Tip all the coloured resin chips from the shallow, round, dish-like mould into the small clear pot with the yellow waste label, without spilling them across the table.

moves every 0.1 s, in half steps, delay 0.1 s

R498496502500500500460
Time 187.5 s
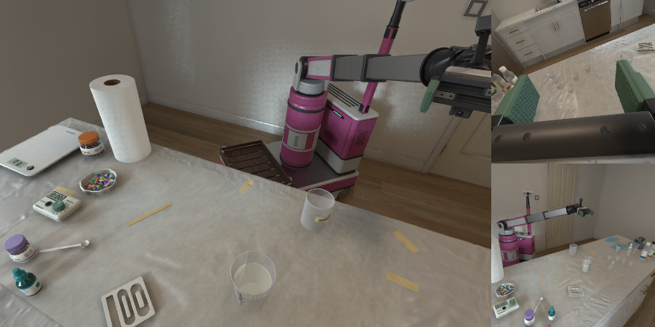C539 R586545344438507422422508562094e613548406

R484502500502502500460
R461510496504504498460
R433520491508506495460
R408528489512506495463
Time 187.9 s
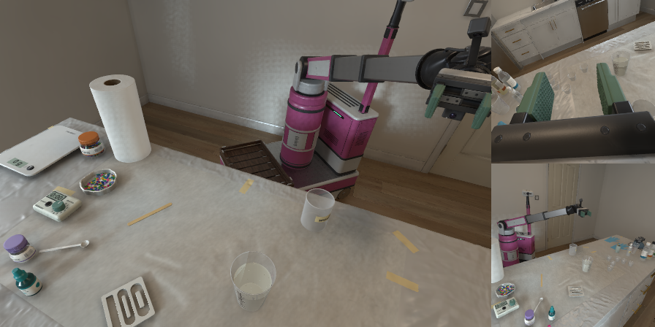C539 R578547343436510424424507565052e608549404

R396532491514508495500
R393534493514508495500
R393534495512508495500
R389534498512508495500
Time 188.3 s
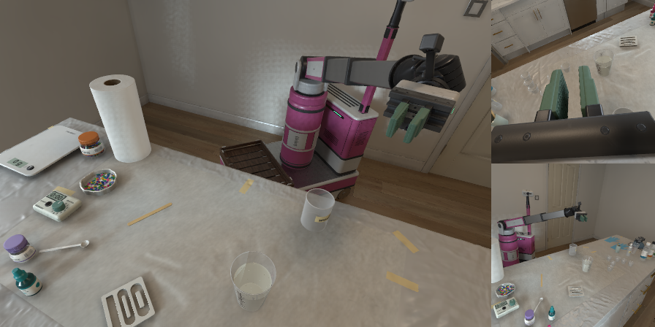C539 R556555341433520429428504569017e589552400

R389534499513508493500
R392534501513508493500
R392534505513508493500
R392534507511506493500
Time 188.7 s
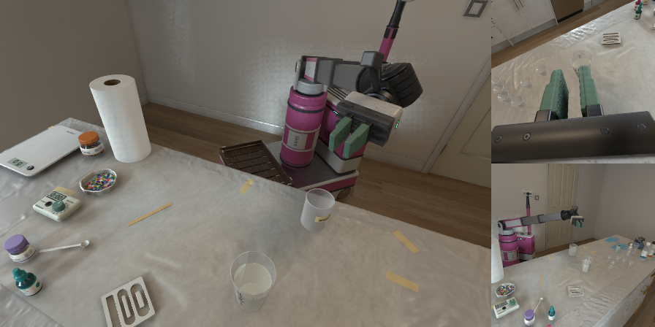C539 R533563340430530435432500573017e570555396

R392534509511506493500
R393534511511506491500
R393532515511506491500
R393532517511506491500
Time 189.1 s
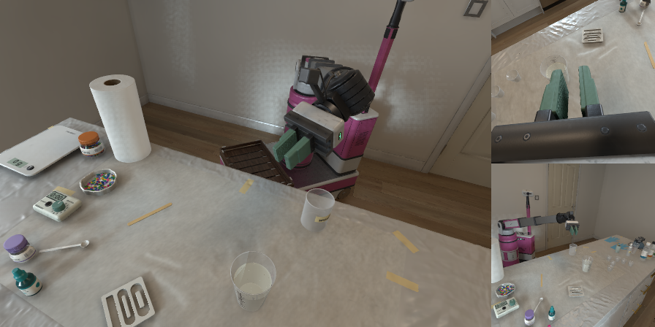C539 R510571342430539441435498576017e549557395

R393534519511506491500
R393534519511506491500
R394532523511504491500
R394532525511504491500
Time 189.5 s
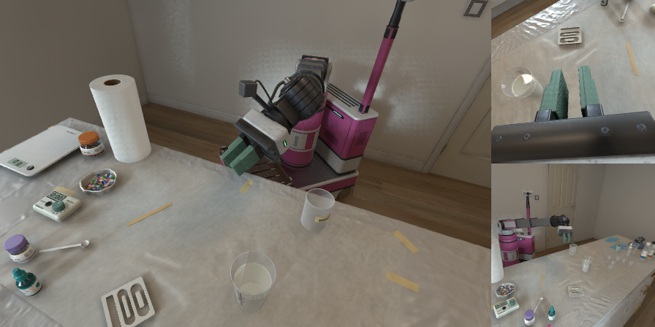C539 R488579346431549447438496578017e528560395

R394530529509504491500
R396530529509504491500
R397530531509504491500
R397532533509504489500
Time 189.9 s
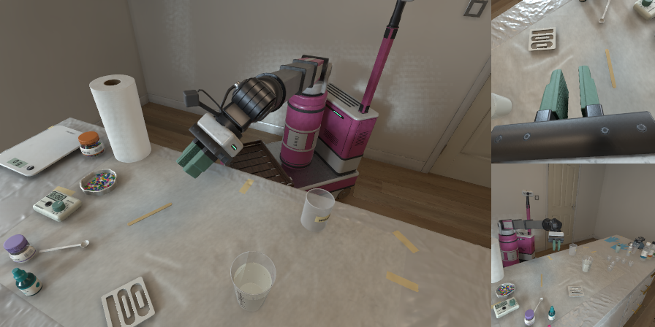C539 R466586351433557453440495579017e507563398

R397530537507502489500
R399530539507502489500
R400530541507502489500
R400528543507502489500
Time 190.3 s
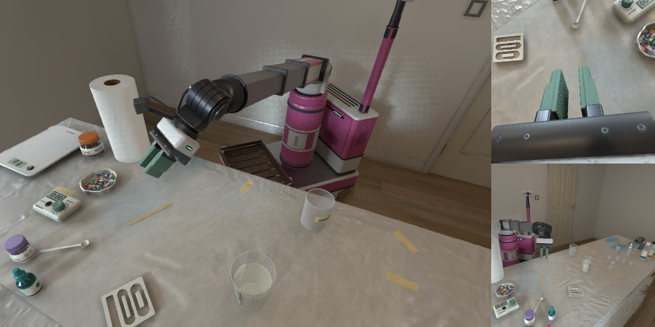C539 R444594359437565457440495580017e485566402

R400526545507502489500
R402526546507502489500
R410526544505500489500
R426520540503500492500
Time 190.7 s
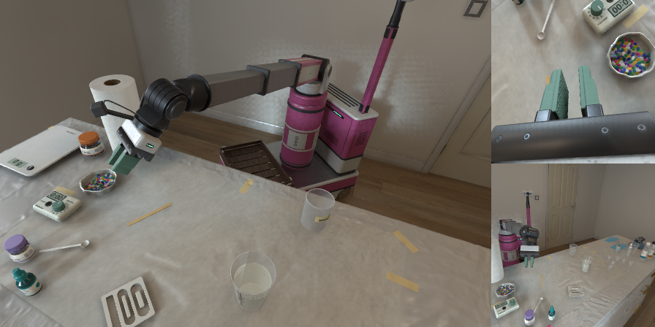C539 R423600368442571461441496580017e464569408

R453512527
R479504512
hold
hold
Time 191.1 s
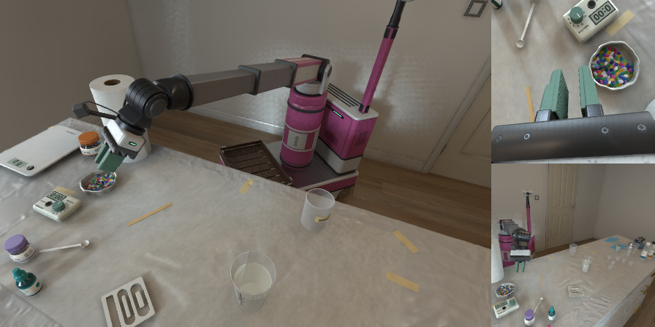C539 R417602371443573461441496580017e458570411

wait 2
R498496502
R498494502
R500494502500500498500
R500496502
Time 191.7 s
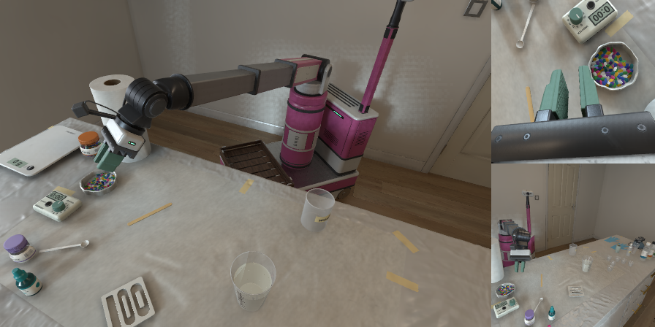C539 R417601371444573461441497580017e458570411

hold
hold
R483516506
R467536508
R454558507
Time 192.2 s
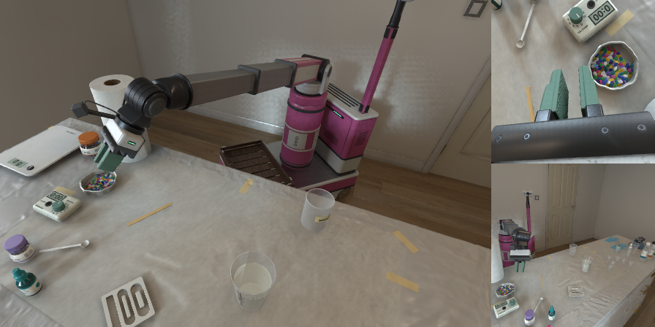C539 R415604372444573462441497580017e455573412

R454568505
R464564502500498500500
R478550498
R488534499
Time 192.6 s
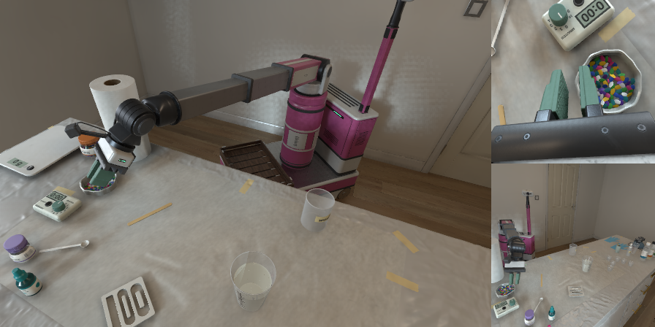C539 R407618372444573461440497580017e448585412

R494522499
R498508500
hold
hold
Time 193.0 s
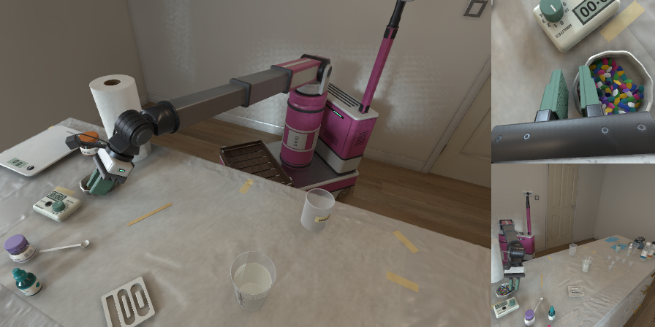C539 R406622371444573461440497580017e447589411

R498496502
hold
hold
hold
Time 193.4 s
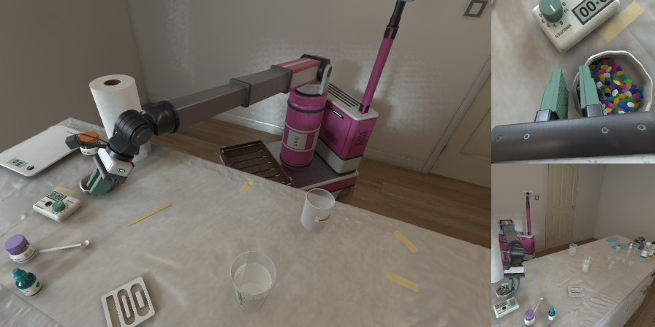C539 R406622372444573461440497580017e447588411

R498498502
hold
hold
hold
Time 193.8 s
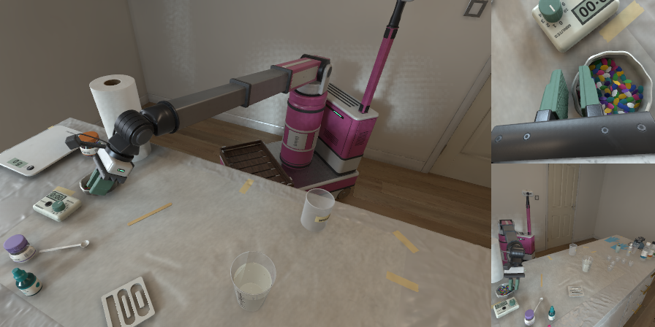C539 R406622372444573461440497580017e447589411

hold
hold
R498496502500500500495
hold
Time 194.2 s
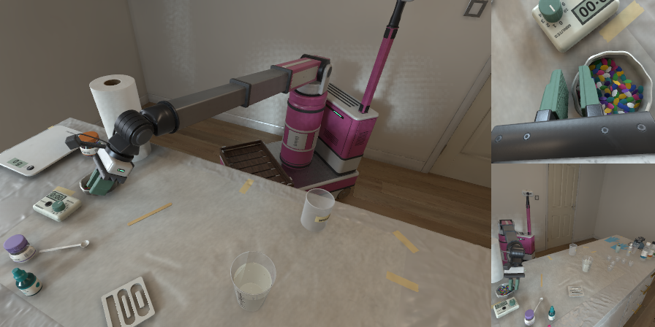C539 R406622372444573461440497580017e447589411

hold
R500498502500500500497
hold
R500496502500500500497
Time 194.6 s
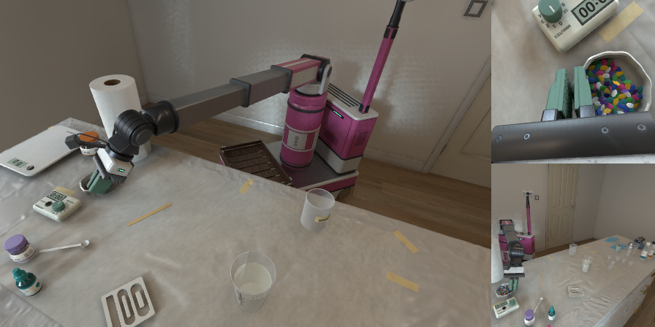C539 R406622372444573461440497580007e447589411

hold
hold
R502488500
R508474497500500500497
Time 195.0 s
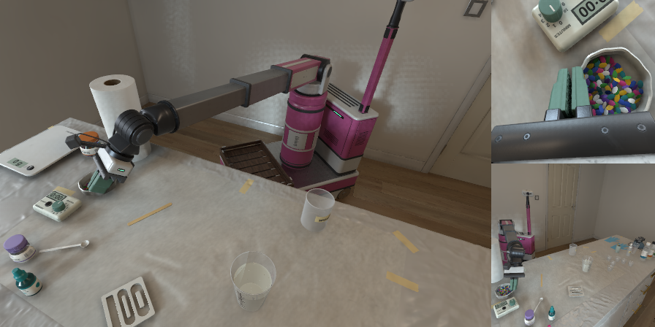C539 R406622372444573461440497580003e447588411

R523458494498502500500
R543450489
R563450483498504498505
R578452476495508494500
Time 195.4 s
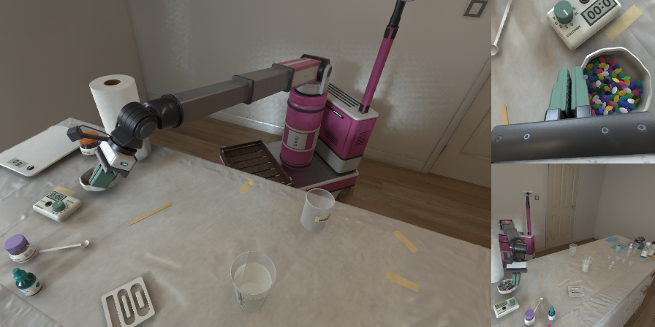C539 R413614370444573461441497581003e455580409

R586454473491510495500
R590460473491510495500
R588464475491510495500
R590466473491510493500
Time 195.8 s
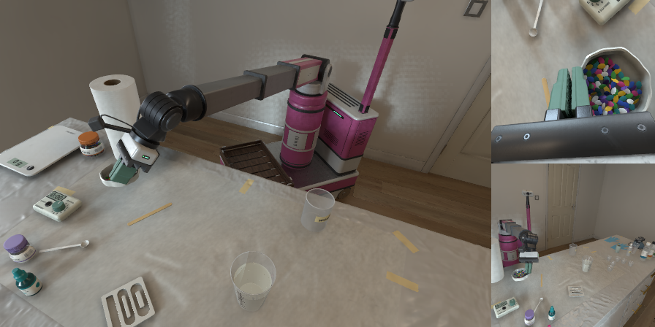C539 R431605364444573461447504585003e473572404

R592468472491512493500
R594472472491512495500
R592474472491510495500
R592474472491510495500
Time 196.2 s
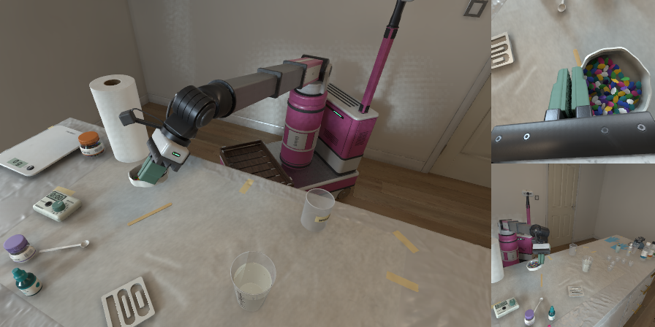C539 R451599358443573462455511588003e491567399

R594476472491510495500
R594478474491510495500
R594480472491510495500
R594480472493510495500
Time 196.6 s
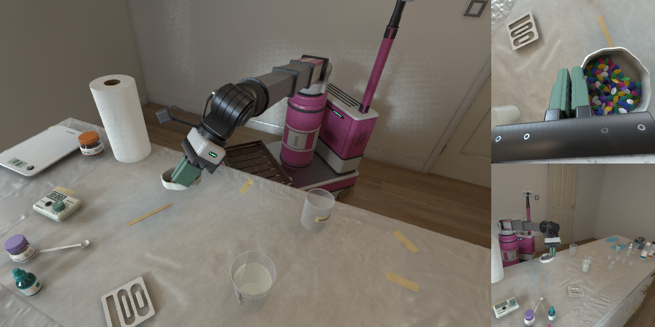C539 R471595352443573461462519591003e510563393

R594482472493508495500
R594484472493508495500
R594486474493508495500
R594486472494506497500
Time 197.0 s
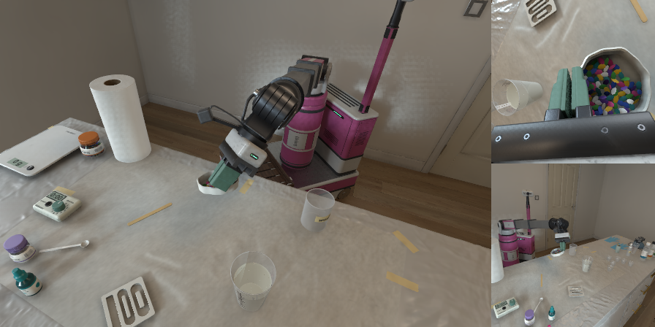C539 R492592346443573462469524592003e528561388

R596486472496506496500
R594486474496506496500
R596488474496504496500
R596490472496504496500
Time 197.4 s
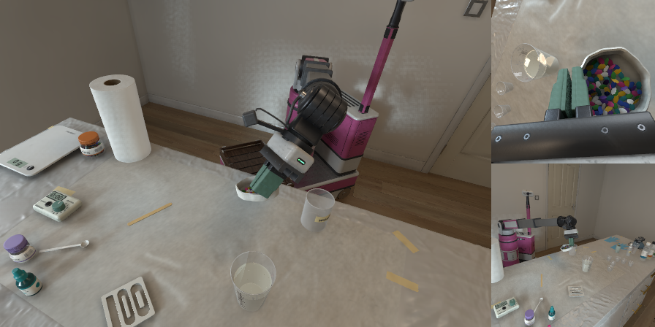C539 R512589340443573462474528592003e547559382

R592492472
R590494475498502498500
R580494478
R564496481
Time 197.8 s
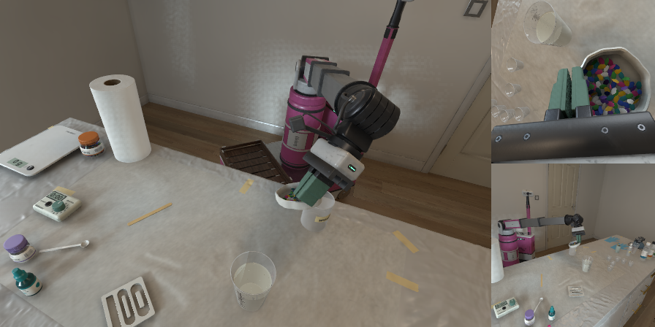C539 R532589334443573461476531592003e564558377

R543496487
hold
hold
R498496502
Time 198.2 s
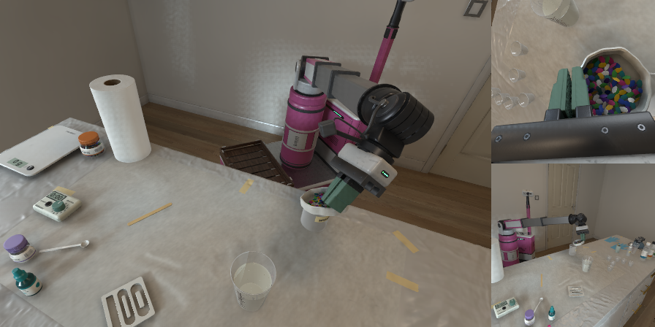C539 R540588332443573461476531592003e569558375

hold
R496494502496506498500
R490490503491512495500
R488488505485518492500
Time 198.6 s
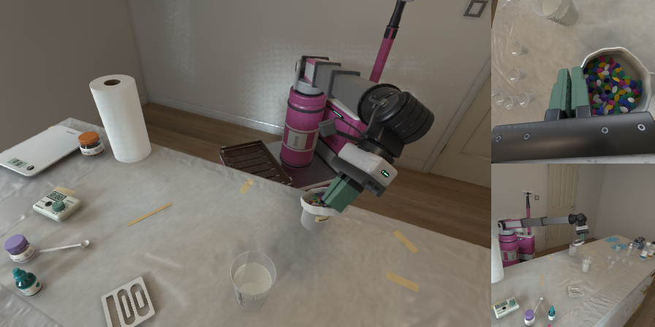C539 R540588332443573461479533592003e569557375

R491486509481524490500
R493486513477528490500
R498486516475528491500
R502492520473526491500
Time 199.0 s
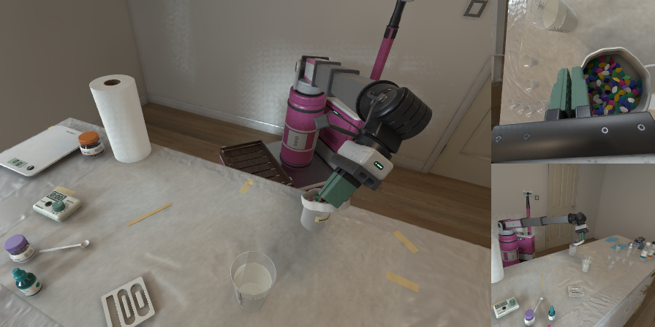C539 R538586334441571461498547588003e569556378

R506496521473524491500
R504498522471524493500
R498498522469524495500
R494500523472520497500
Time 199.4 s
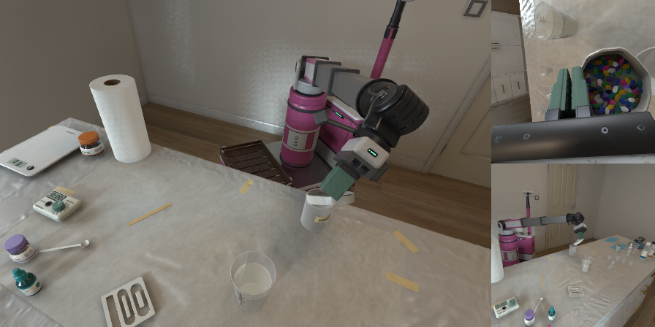C539 R539585338438566458517564575003e571559384

R494498521476516501500
R494496517482512500500
R495494513486510499500
R495494511488508501500
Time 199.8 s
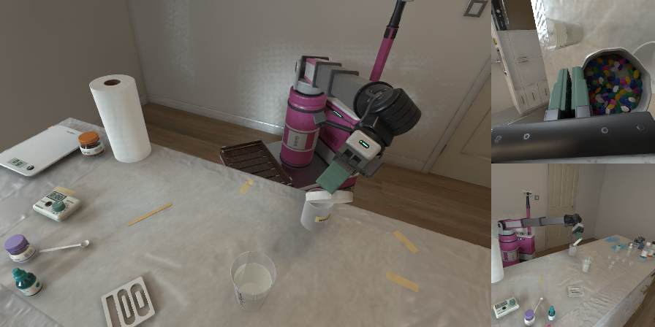C539 R538586341434559455525575561003e572562388

R497494508488506501500
R497494508488506501500
R497494508490506501500
R497494508490506501500
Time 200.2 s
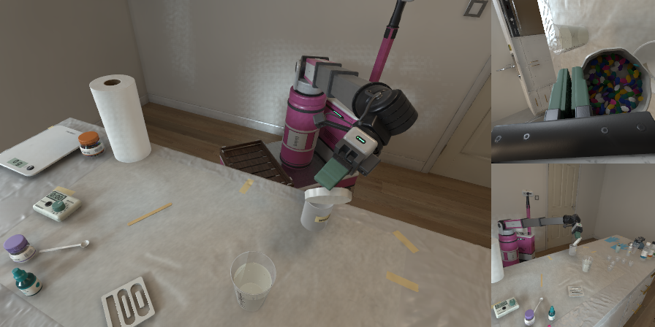C539 R538585343431555453527580553003e573564391

R497494508488504501500
R499494508488504501500
R499494508488506501500
R497496508490506501500
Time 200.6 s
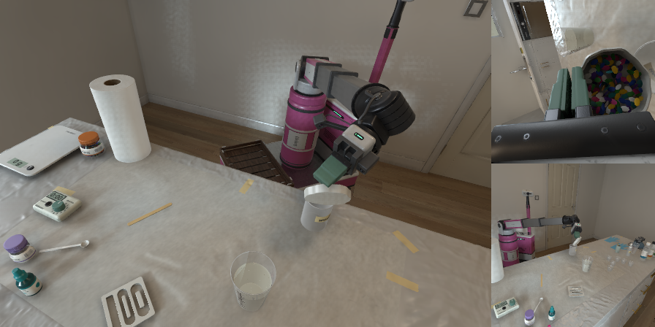C539 R537585344429550451528584545003e574565393

R497496510490504501500
R497496510488504501500
R499496510488504501500
R499496510488504501500
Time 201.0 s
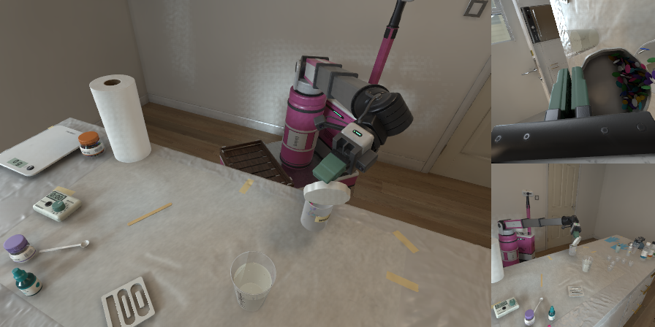C539 R537584346426546450529588537003e575567395

R499496510488504501500
R499496510488504501500
R499496510490504503500
R499496510490504503500
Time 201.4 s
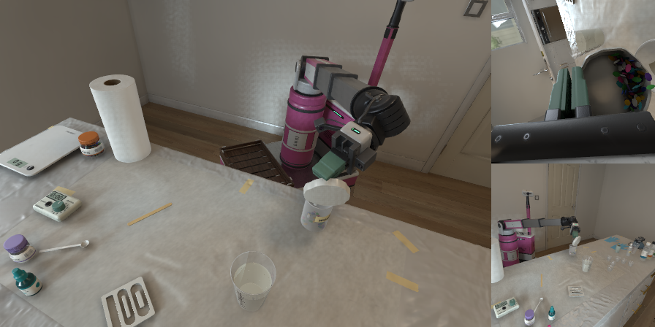C539 R537584348424540448529591529003e576569398

R499498510488504503500
R499498510488502501500
R499496512488502501500
R499496512488504503500
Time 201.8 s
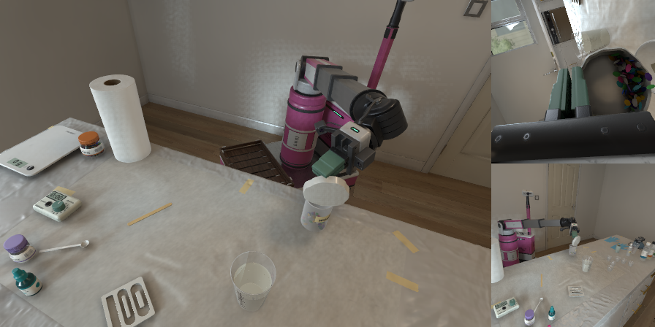C539 R538584350423535447528594521003e577572401

R501498510488504503500
R501498508488502503500
R499496510488502503500
R499496510488502501500
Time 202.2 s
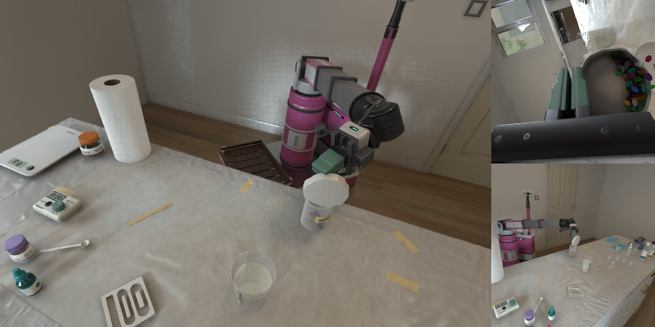C539 R538584351421528446526596512003e578575403

R501498510490502501500
R501498508492502503500
hold
hold
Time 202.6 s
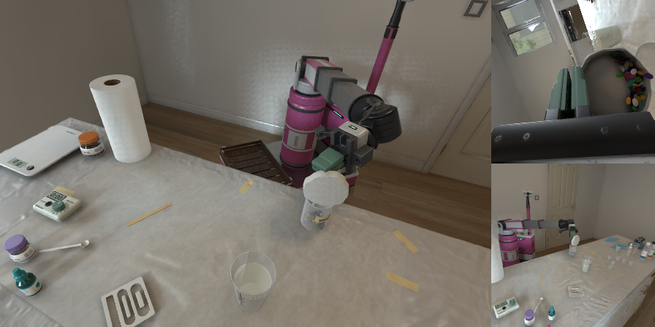C539 R538584353419523446525597505002e579577404

hold
hold
hold
hold
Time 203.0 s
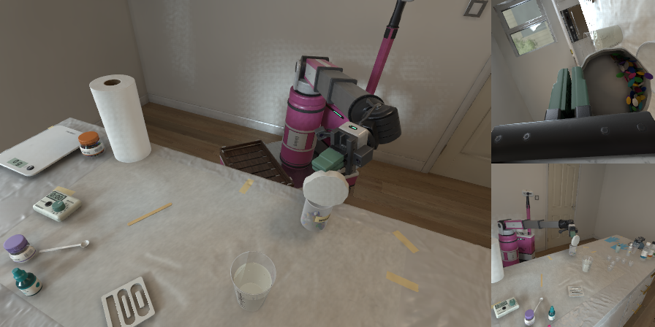C539 R538584353419523446525597505002e579577404

hold
R498498504496500500500
R499500506492500501500
R499500510490502501500
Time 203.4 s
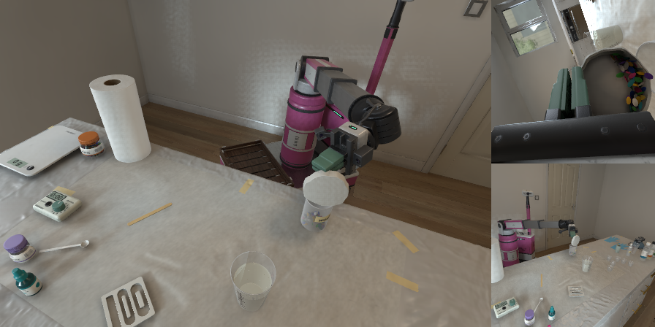C539 R538585353419522445524597504002e579578405

R497500510490502503500
R499500510488502503500
R499500510488502503500
R501498510488500503500
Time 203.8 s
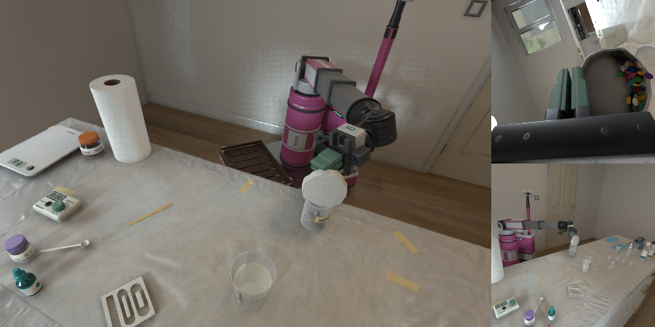C539 R538585355418516445523597495002e580581407

R501498510488500503500
R501500510488502503500
R501502510488502503500
R501500510488500503500
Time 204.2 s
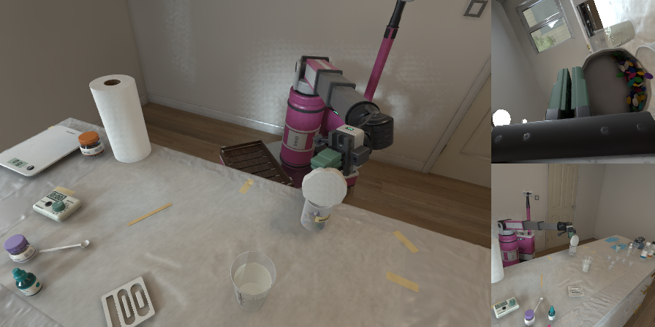C539 R539586357417510444520597487002e580585409

R501500510488500503500
R501500510486500503500
R501500510486500503500
R501500510488500503500
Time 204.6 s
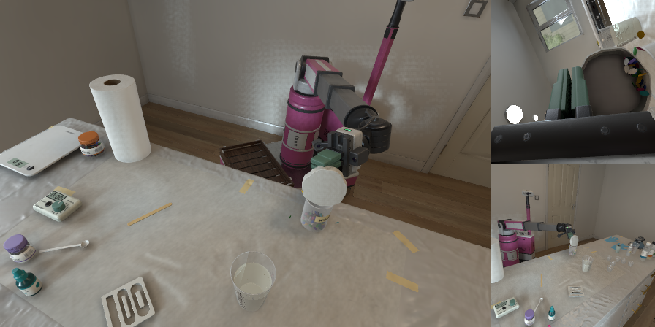C539 R539587359417502444518596478002e581589411

R501500510488500503500
R501500510486500503500
R499500510486500503500
R499502512484500504500
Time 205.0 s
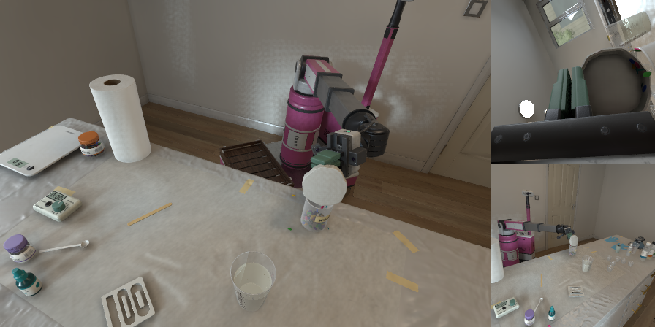C539 R540587360417495444515594469002e581593413

R501504514482500504500
R501504514479498506500
R502504516477498506500
R502506516477496506500
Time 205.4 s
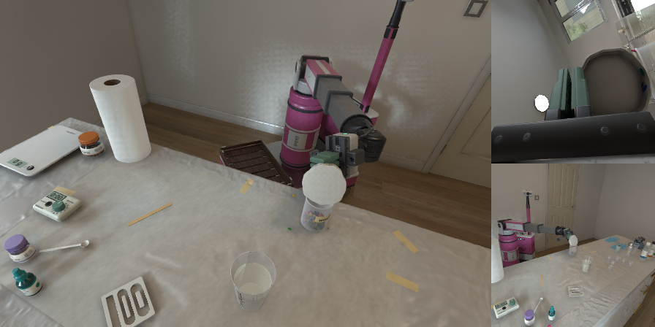C539 R540589363418484445512589457002e581599415

R501506514477496506500
R499504514474496505500
R499502514474496505500
R497496512478496504500
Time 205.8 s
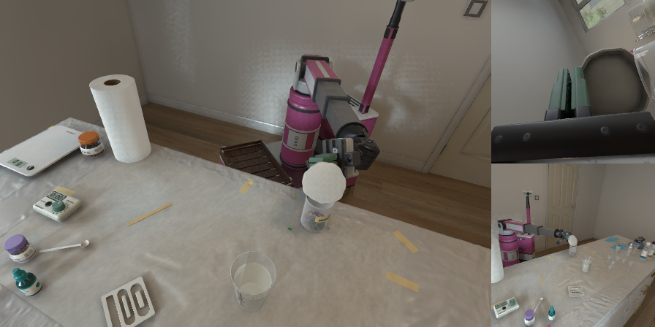C539 R541590366421471446510580441002e581606417

R497490510482496504500
hold
hold
R498496502498500500500
